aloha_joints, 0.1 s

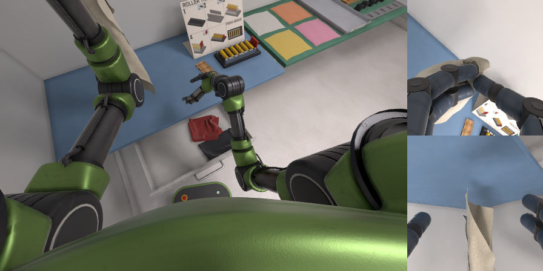R joints -10 7 122 13 -68 -128, 577 -18 986, 27 74 -61, -94 34 0, 99, tips 0 -58 146, 12 58 147, -12 58 146. L joints -6 65 121 4 -99 140, 658 208 1441, 80 29 -53, 58 -61 54, 0, tips 0 6 141, 12 -6 144, -12 -6 144. Torso joints 561. Base. Head -9 66. Camera 93 -9 1544, 40 -6 -91, -15 -99 0
[-0.097, 1.131, 2.117, 0.070, -1.732, 2.437, 0.00, 0.000, 0.006, 0.141, 0.012, -0.006, 0.144, -0.012, -0.006, 0.144, -0.167, 0.121, 2.137, 0.224, -1.192, -2.232, 0.79, 0.000, -0.058, 0.146, 0.012, 0.058, 0.147, -0.012, 0.058, 0.146, 0.561, 0.000, 0.000, 0.000, -0.149, 1.149]

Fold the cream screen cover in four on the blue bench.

[-0.097, 1.131, 2.118, 0.071, -1.732, 2.437, 0.00, 0.000, -0.013, 0.129, 0.012, 0.010, 0.136, -0.012, 0.010, 0.135, -0.187, 0.124, 2.109, 0.209, -1.155, -2.204, 0.75, 0.000, -0.055, 0.145, 0.012, 0.054, 0.146, -0.012, 0.054, 0.146, 0.561, 0.000, 0.000, 0.000, -0.149, 1.149]
